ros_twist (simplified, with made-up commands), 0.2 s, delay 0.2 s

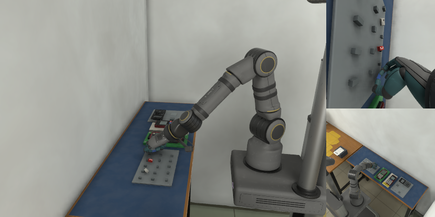R 488 94 10, 31 -56 -77, 88 48 0, 5, tips 15 26 90, 16 49 92, 5 37 58. Base. Camera 277 1026 538, 17 -92 -35, -98 -18 0

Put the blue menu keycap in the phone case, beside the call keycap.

twist: {linear: {x: 0.000, y: 0.000, z: 0.000}, angular: {x: 0.00, y: 0.00, z: 0.00}}
gripper: {position: 0.002}
thumb: {thumb_x: 0.000, thumb_y: -0.005, thumb_z: 0.004}
index: {index_x: 0.000, index_y: 0.000, index_z: 0.000}
middle: {middle_x: 0.000, middle_y: 0.000, middle_z: 0.000}
cmd_vel: {linear: {x: 0.000, y: 0.000}, angular: {z: 0.00}}
